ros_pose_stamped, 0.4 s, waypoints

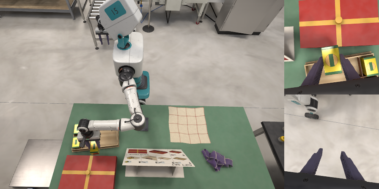R 320 -421 972, 0 0 -100, 100 0 0, 58. L 261 618 955, -2 21 -98, 100 9 0, 51. Base. Camera -42 867 2017, -2 -53 -84, -100 0 2
right_pose: {position: {x: 0.3200, y: -0.4212, z: 0.9719}, orientation: {x: -0.706, y: -0.708, z: 0.000, w: 0.002}}
right_gripper: {position: 0.0581}
left_pose: {position: {x: 0.2611, y: 0.6184, z: 0.9550}, orientation: {x: -0.672, y: -0.733, z: -0.073, w: 0.078}}
left_gripper: {position: 0.0512}
base: {forward: 0.0000, left: 0.0000, turn_left: 0.000}

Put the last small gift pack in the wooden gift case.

right_pose: {position: {x: 0.3200, y: -0.4210, z: 0.9716}, orientation: {x: -0.708, y: -0.706, z: 0.003, w: 0.002}}
left_pose: {position: {x: 0.3461, y: 0.5634, z: 0.9400}, orientation: {x: -0.679, y: -0.727, z: -0.073, w: 0.078}}
left_gripper: {position: 0.0442}
base: {forward: -0.0003, left: 0.0000, turn_left: 0.000}
